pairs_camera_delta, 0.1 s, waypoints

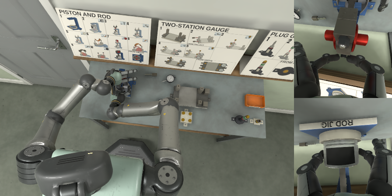R -169 -75 1319, 11 -70 71, -99 -12 3, 77, tips 0 -52 145, 23 78 145, 0 43 145, -23 77 145. L -157 -155 1176, 23 -45 86, -97 -18 17, 14, tips 0 17 129, 23 -98 133, 0 -15 130, -23 -95 136. Base. Camera 1307, 0 -27 -96

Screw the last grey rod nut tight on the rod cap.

R: position x=+0 y=+0 z=+0 grip=-14 thumb thumb_x=+0 thumb_y=+14 thumb_z=-1 index index_x=+0 index_y=+1 index_z=+0 middle middle_x=+0 middle_y=-20 middle_z=-4 ring ring_x=+0 ring_y=+1 ring_z=+0 | L: position x=+2 y=+0 z=-1 rotation rx=+0.8 ry=-3.0 rz=-10.9 grip=-1 thumb thumb_x=+0 thumb_y=+0 thumb_z=+0 index index_x=+0 index_y=-3 index_z=-3 middle middle_x=+0 middle_y=+1 middle_z=+0 ring ring_x=+0 ring_y=-8 ring_z=-7 | base forward=+0 left=+0 turn_left=+0.0
